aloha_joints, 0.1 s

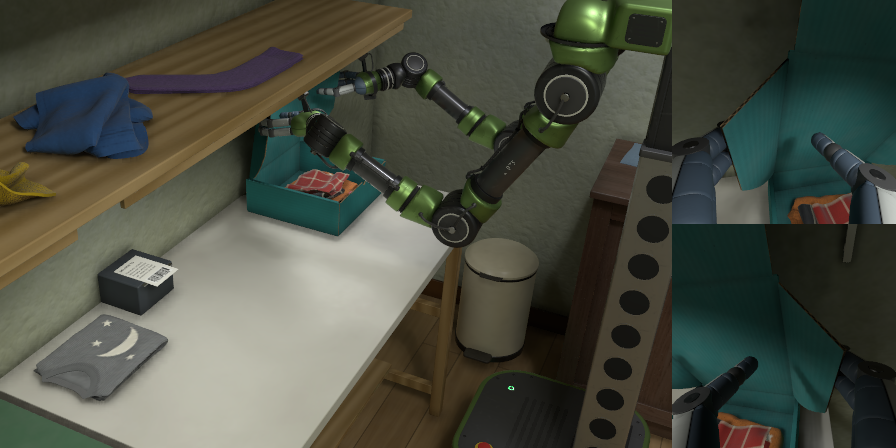R joints 5 22 97 64 -67 45, 777 -149 273, 96 19 -21, 20 -98 0, 59, tips 0 -37 145, 12 38 147, -12 40 147. L joints 3 23 95 64 -66 44, 781 129 273, 95 -22 -20, -22 -97 0, 61, tips 0 39 145, 12 -38 146, -12 -40 147. Torso joints 557. Base. Camera -144 1739 1040, 37 -79 -49, -90 -44 3
[0.051, 0.406, 1.666, 1.118, -1.156, 0.773, 0.48, 0.000, 0.039, 0.145, 0.012, -0.038, 0.146, -0.012, -0.040, 0.147, 0.081, 0.392, 1.691, 1.113, -1.164, 0.790, 0.47, 0.000, -0.037, 0.145, 0.012, 0.038, 0.147, -0.012, 0.040, 0.147, 0.557, 0.000, 0.000, 0.000]

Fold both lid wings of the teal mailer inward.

[0.050, 0.391, 1.684, 1.133, -1.178, 0.767, 0.42, 0.000, 0.033, 0.145, 0.012, -0.034, 0.146, -0.012, -0.035, 0.147, 0.079, 0.378, 1.709, 1.127, -1.184, 0.784, 0.43, 0.000, -0.038, 0.145, 0.012, 0.037, 0.147, -0.012, 0.037, 0.147, 0.557, 0.000, 0.000, 0.000]
